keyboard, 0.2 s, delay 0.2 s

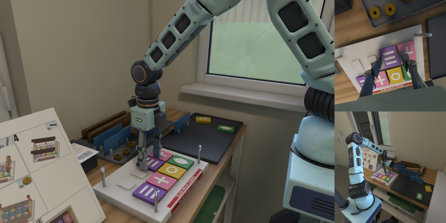R -45 400 655, 3 100 5, 52 -6 85, 62. Base. Camera 1237, 1 35 94, 100 -2 0

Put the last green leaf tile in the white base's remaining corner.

> d29 r7 w29 q1
